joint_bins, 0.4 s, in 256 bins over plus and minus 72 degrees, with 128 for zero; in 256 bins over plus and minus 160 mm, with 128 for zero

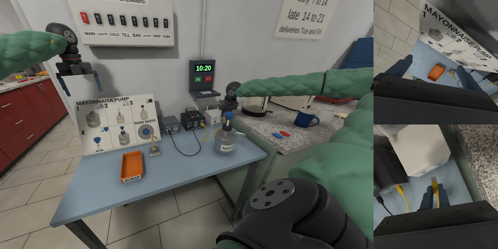R joints 32 112 -41 114 -92 62 -131, 557 -757 117, 29 -19 -94, -56 -83 0, 14. L joints 102 11 -76 67 -85 109 -122, 882 -73 335, 0 0 -100, 0 -100 0, 110. Torso joints 510. Camera 129 -64 494, 66 -56 -50, -64 -77 0

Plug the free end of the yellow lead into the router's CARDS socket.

128 125 117 120 134 114 96 0 128 128 128 128 128 128 128 255 128
